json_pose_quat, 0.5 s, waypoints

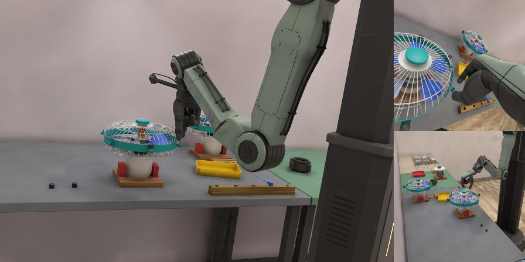R 518 -122 184, 1 0 -100, 47 -89 0, 16, tips 19 32 149, 20 80 150, 8 53 90, -14 48 80. Base. Camera -369 885 466, 62 -76 -20, -75 -65 12
{"arm": {"position": [0.518, -0.122, 0.184], "rotation": [0.000, 0.971, 0.240, 0.003], "gripper": 0.016, "thumb": [0.019, 0.032, 0.149], "index": [0.020, 0.080, 0.150], "middle": [0.008, 0.053, 0.090], "ring": [-0.014, 0.048, 0.080]}, "base": [0.000, 0.000, 0.000]}

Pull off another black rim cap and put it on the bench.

{"arm": {"position": [0.509, -0.122, 0.198], "rotation": [0.000, 0.972, 0.235, 0.002]}}
